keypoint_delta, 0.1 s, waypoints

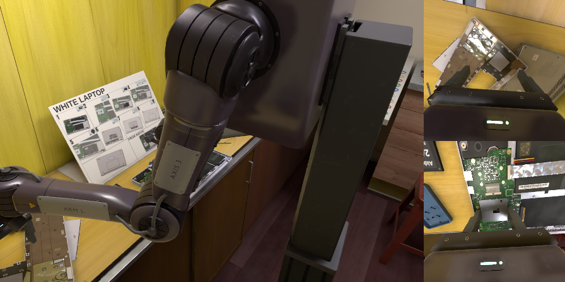R -106 714 845, 0 100 0, 54 0 84, 59. L -427 631 479, 0 100 0, -48 0 -88, 110. Base. Camera 1501, 3 54 84, 100 -5 0

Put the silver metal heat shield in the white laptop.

R501503500500500504496501496 L500500501501500499501500499 B499499500
